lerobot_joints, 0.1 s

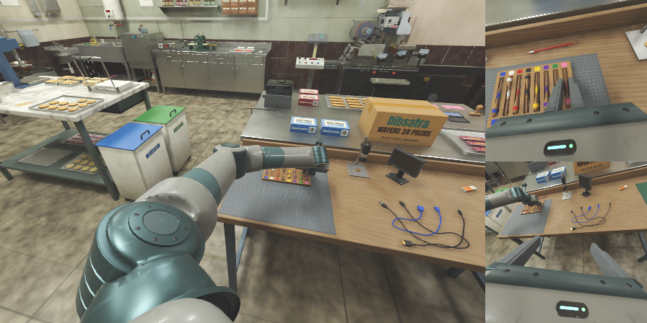R joints 58 39 -44 113 -103 70 24, 652 -76 276, 37 69 -62, 66 -66 -34, 128. L joints 59 49 -68 69 -148 66 75, 786 594 29, 46 47 -75, 71 -70 0, 15. Torso joints 721. Camera 102 76 660, 43 69 -58, 85 -53 0
{"right_j1.pos": 58.4, "right_j2.pos": 39.1, "right_j3.pos": -43.6, "right_j4.pos": 113.1, "right_j5.pos": -103.2, "right_j6.pos": 69.5, "right_j7.pos": 23.9, "right_grip.pos": 100, "left_j1.pos": 59.4, "left_j2.pos": 48.8, "left_j3.pos": -68.1, "left_j4.pos": 68.8, "left_j5.pos": -147.7, "left_j6.pos": 65.8, "left_j7.pos": 74.8, "left_grip.pos": 12, "t1.pos": 720.8}

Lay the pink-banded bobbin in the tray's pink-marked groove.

{"right_j1.pos": 58.4, "right_j2.pos": 39.1, "right_j3.pos": -43.6, "right_j4.pos": 113.1, "right_j5.pos": -103.2, "right_j6.pos": 69.5, "right_j7.pos": 23.9, "right_grip.pos": 100, "left_j1.pos": 60.7, "left_j2.pos": 50.4, "left_j3.pos": -67.6, "left_j4.pos": 72.7, "left_j5.pos": -146.9, "left_j6.pos": 69.0, "left_j7.pos": 74.7, "left_grip.pos": 12, "t1.pos": 720.9}
